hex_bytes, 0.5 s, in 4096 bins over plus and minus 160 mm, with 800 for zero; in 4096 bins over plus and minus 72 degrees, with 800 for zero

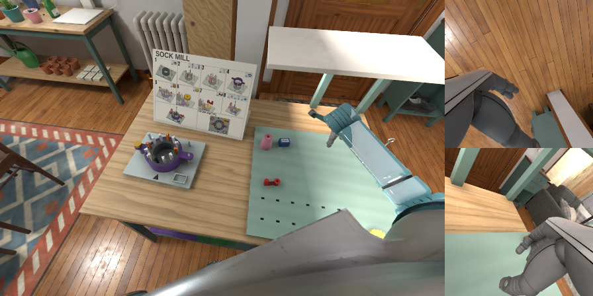R 420 554 437, 8 100 5, 87 -9 48, 30, tips 15 16 125, 15 78 125, 6 44 74. L -248 787 -492, 15 25 -96, 18 -96 -22, 96, tips 15 12 123, 21 -106 124, 4 -106 125. Base. Head -21 54. Camera 1427, 0 81 59, 100 0 0

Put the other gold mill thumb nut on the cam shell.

687D949CE76C7ACA0FB058008008008008008008008008008008008008008008000008008008008008008008008008007FE7FC800800800
